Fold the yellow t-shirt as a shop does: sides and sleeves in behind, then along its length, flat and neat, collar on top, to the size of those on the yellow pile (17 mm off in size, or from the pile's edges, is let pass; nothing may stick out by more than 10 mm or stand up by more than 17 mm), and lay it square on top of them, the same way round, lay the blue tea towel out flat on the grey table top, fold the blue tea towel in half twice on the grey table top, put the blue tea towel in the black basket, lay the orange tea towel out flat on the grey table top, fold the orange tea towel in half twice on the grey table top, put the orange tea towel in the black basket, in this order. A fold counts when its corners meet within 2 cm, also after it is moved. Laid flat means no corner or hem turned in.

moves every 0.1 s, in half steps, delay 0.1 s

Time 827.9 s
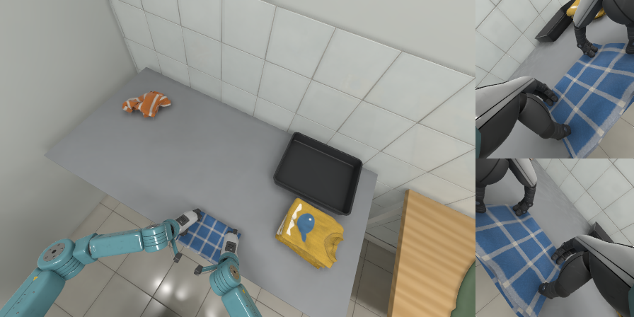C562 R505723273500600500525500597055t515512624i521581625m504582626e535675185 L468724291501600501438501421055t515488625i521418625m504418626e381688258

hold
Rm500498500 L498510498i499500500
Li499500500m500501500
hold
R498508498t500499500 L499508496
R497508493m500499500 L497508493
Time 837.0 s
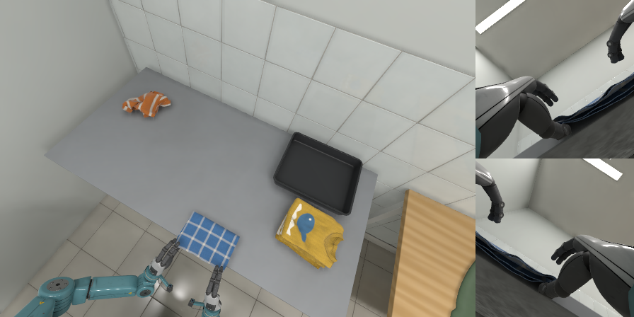C562 R497725253525492597498400493055t515512624i521581625m505582625e524713164 L457724274561492578505600506055t515488625i521419625m504418625e365720232

R500494500 L500496498
hold
L500498500
hold
hold
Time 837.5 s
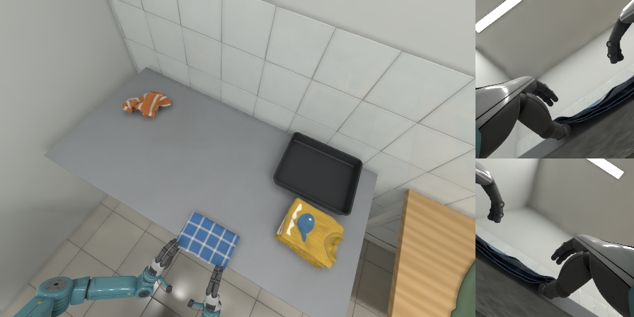C562 R497724253525493597498400494055t515512624i521581625m505582625e525713163 L457723274561493579504600506055t515488625i521419625m504418625e364719232

hold
R500498500498500500500 L502498502498500502500
R500494502496500501500 L502494502495500503500
R501490504492500503500 L503490505493500505500
R503488507488500502500 L505490507491500509500
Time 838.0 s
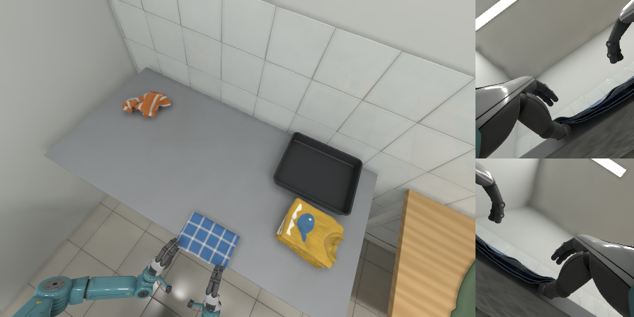C562 R497723254525496597499400496055t515512624i521581625m505582625e526712163 L457722274562496579502600503055t515488625i521419625m504418625e363719232

R503488507485498504500 L505488507489500508500
R503488507485498504500 L505488507487502508500
R503488508485500504500 L505490507486502510500
R503490508485500504500 L505490509488500510500
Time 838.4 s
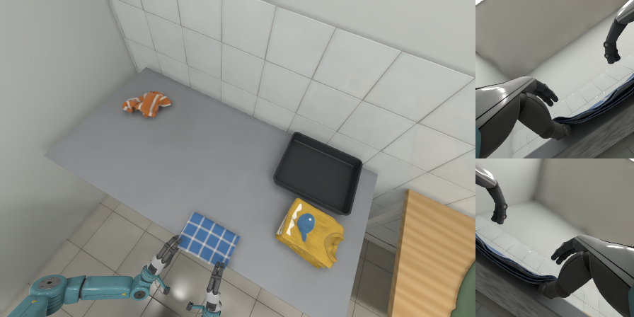C562 R497721255524507597502400507055t515512624i521581625m505582625e530710161 L458721275562507578496600494055t515488625i521419625m504418625e360718233

R503492508485500504500 L505490509488500510500
R505492509485500504500 L505492509489500508500
R503494507488500502500 L505494507491500507500
R501496504492500501500 L503496505493500505500
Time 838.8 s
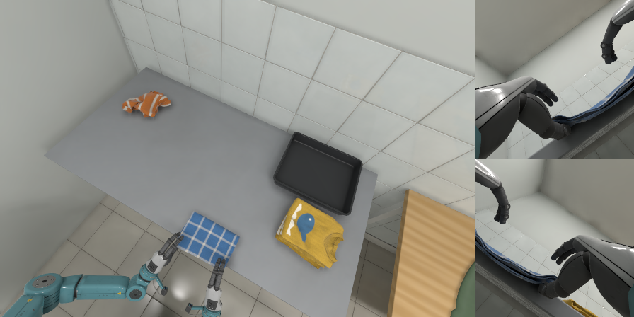C562 R498720257524518595505402517055t515512624i521581625m505582625e533707160 L459719277561518577489598486055t515488625i521419625m504418625e357716234

hold
hold
hold
R500502500t500505500i500495500m500495500 L500502500t500495500i500505500m500505500
R500504500 L500506500
